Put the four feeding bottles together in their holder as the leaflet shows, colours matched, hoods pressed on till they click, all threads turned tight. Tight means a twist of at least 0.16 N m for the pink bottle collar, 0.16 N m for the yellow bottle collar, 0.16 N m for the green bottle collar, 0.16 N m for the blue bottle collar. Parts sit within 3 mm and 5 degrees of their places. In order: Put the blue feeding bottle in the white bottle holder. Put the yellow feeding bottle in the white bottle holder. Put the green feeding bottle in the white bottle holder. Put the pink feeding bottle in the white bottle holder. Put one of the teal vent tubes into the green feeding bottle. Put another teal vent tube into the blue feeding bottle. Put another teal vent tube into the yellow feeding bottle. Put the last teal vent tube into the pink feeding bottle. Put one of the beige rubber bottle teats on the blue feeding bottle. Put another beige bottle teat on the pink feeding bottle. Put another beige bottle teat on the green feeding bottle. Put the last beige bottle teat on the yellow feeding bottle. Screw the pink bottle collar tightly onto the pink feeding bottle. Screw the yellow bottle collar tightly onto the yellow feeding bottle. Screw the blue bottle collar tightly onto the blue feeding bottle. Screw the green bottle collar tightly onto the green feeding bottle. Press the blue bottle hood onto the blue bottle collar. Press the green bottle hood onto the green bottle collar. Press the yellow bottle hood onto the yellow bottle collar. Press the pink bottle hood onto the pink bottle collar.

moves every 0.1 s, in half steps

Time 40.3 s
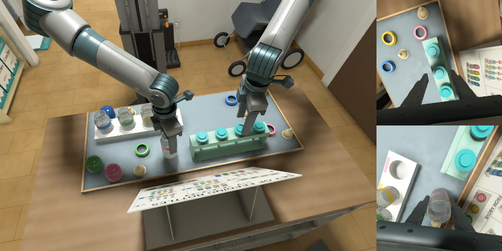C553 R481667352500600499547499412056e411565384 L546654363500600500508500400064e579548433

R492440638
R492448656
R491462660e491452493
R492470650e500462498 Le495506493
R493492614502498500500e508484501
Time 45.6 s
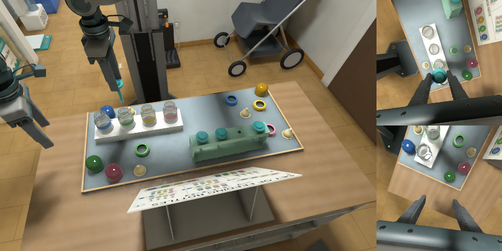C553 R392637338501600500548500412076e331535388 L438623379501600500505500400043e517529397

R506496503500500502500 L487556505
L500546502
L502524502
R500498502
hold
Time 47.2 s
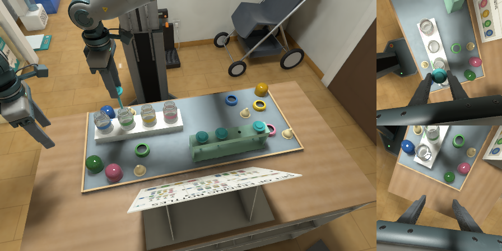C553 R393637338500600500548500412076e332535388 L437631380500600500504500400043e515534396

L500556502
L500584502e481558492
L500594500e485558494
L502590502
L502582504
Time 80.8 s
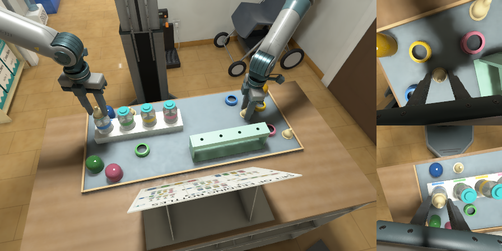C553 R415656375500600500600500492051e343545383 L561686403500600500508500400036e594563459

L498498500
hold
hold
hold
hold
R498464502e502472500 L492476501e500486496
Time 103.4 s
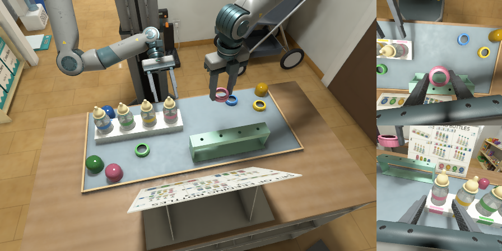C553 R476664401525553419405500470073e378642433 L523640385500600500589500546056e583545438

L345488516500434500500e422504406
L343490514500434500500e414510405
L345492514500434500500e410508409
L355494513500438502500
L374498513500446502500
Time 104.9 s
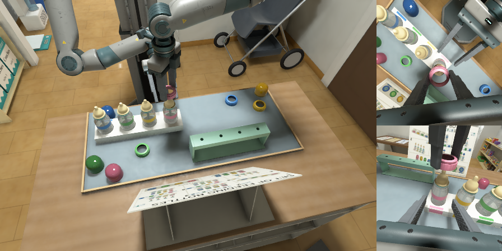C553 R476665401525553419405500470073e378642433 L480643389500600500542500591056e557551412

R504514480 L498566500500488500500e492542497
R511530459 L498568500498476500500e490542497
R515540439 L498554502498468500500
R518544434 L498540502500466500500
R515536443e506488481 L498526502500466500500
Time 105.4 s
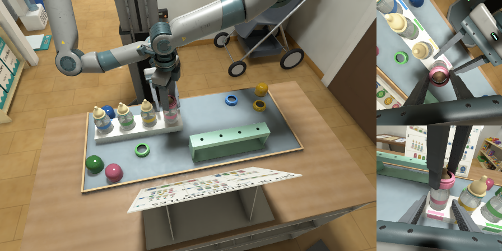C553 R479671392525553419404500470073e379640431 L479656389500600500527500596056e555559412

R511526459e506488483 L498522502500466500500
R507512479 L498514504498476500500
hold
hold
R498498500500500500481 L500504500
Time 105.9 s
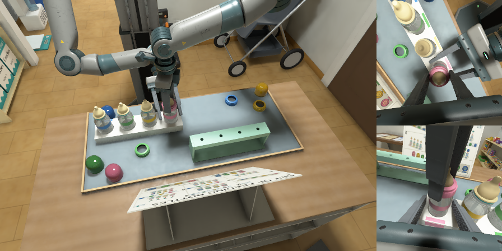C553 R480674386525553419405500470073e380639429 L479659389500600500512500599056e555562412

hold
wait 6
R500498504
hold
hold
L500500502500546500500
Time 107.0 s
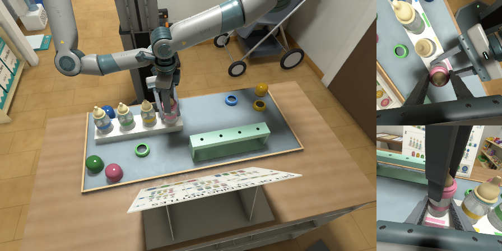C553 R480674386525553419404500470057e380639429 L479659389500600500513500599056e555562412

L500500502500590500500
L500500502500628500500e491476491
L498500502500636498500
L500500502500640498500e484470486
L500500502500640498500
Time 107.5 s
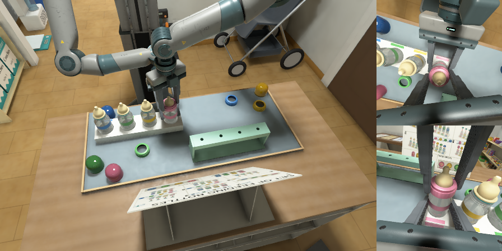C553 R480674386525553419404500471057e380639429 L479659389499600500586501551056e554557411

L500500500500640498500e487470488
L500500500500640498500
L500500500498638498500e483472488
L500500500498638498500
L500500500498638498500
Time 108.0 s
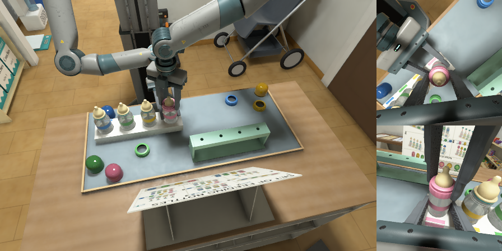C553 R480674386525553419404500471057e380639429 L479659389499600500588501453056e552552409

L500500500498638498500e481474488
L500500500498638498500
L500500500498638498500
Re500500498 L500500498496638498500e481474490
L500500498496638498500
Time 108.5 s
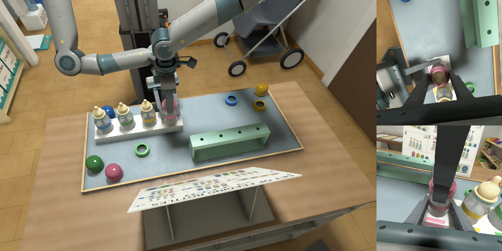C553 R480674386525553419404500471057e380639429 L479659389499600501506501400056e549547407

L500498498496638500500
L500498498496638500500
L498498498498638500500e483480492
L498498498498638500500
L498498498498638500500e481478492
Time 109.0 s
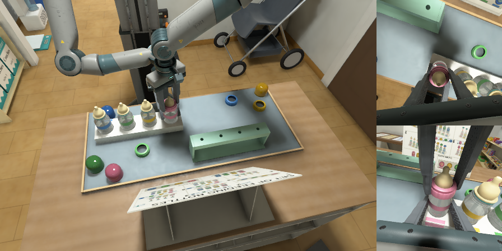C553 R481674386525553419404500471057e380639429 L480659389500600501418501443056e546542406

L498498500498638502500e485476494
L498498500498638502500
L498498500498638502500
L498498500498638500500e485484494
L498498500498638500500e483482494
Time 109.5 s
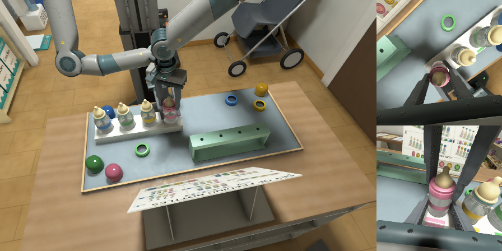C553 R481674386525553419404500470057e380639429 L480659389500600500408500540056e542537405

L498498500498638500500
L498498500500632502500e481482494
L498498500500594500500
L498498500500550500500
hold
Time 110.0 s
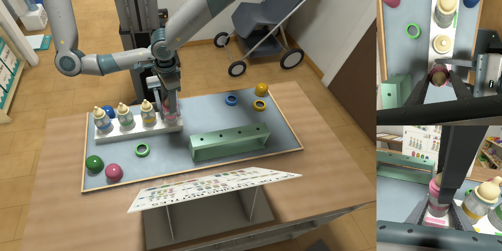C553 R481674386525553419404500470057e380639429 L480660389500600500457500590056e539533403

hold
hold
L498498500498498500511
hold
hold
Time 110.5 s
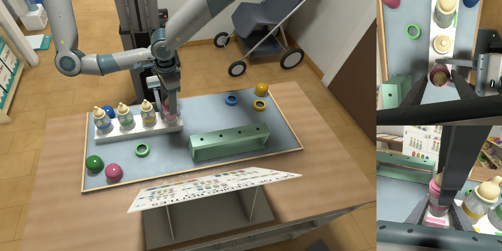C553 R481674387525553419405500470057e380639429 L480660388500600500458500591067e539533403

L498498504500500500500
L498498504500494500500e506512501
L498498504500458500500e539552513
L498498502500416500500e552570518
L500500502500384500500
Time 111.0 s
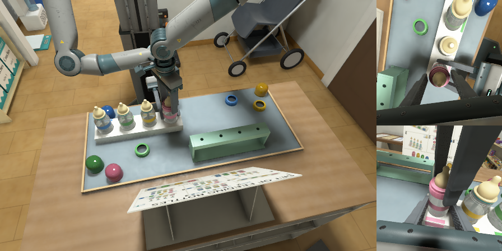C553 R480674387525553419405500470057e380639429 L479660389500600500433500575067e544539405

L502498500500372500500
R498498502 L500498502498370500500
L498498502498370500500
L498498504498370500500e515524508
L498498502500370500500
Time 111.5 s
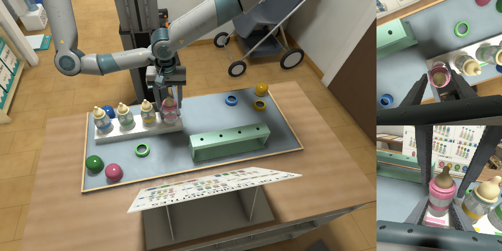C553 R480674387525553419405500470057e380639429 L480659389500600500401500488067e549547407

L498498502500370500500
L498498502500370500500e507522505
L498498502500370500500
L498498502500370500500
L498498504500370500500
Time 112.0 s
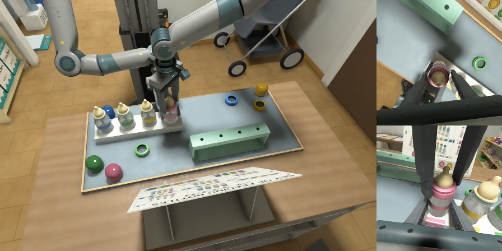C553 R480674387525553419405500470057e380639429 L479659389500600500453500412067e552552409

L498498502500370500500e507526507
L500498502500370498500
L500500502500370500500
L498500502500370500500
L498500502500370500500e505526507
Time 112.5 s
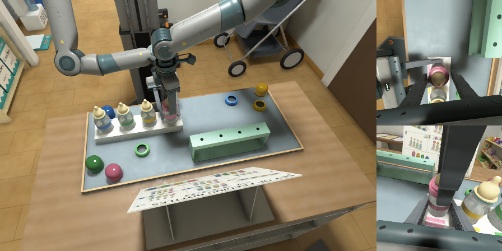C553 R480674386525553419404500470057e380639429 L479660389499600500546500411067e554558411

L498498502500370498500
L498498502500370498500
L498498502500370500500
L498498502498370500500e507526509
L500498504498370500500
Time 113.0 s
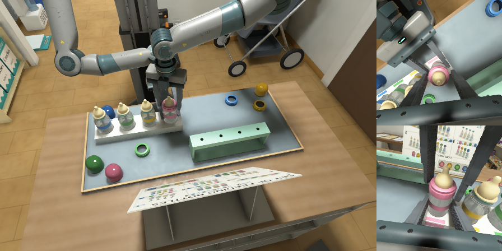C553 R480674386525553419404500470057e380639429 L480660389500600500599500487067e556564413

L498496502498370500500
L498498502500370500500e507530511
L498498502500370500500
L498500502500370500500
L498498502500378500500e503524508
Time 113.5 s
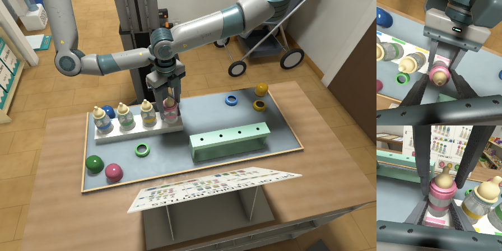C553 R480674386525553419405500470057e380639429 L479659389500600500567500574067e557570415

L500498502500412500500
hold
hold
L498498502500498500460
L498498502500500500460
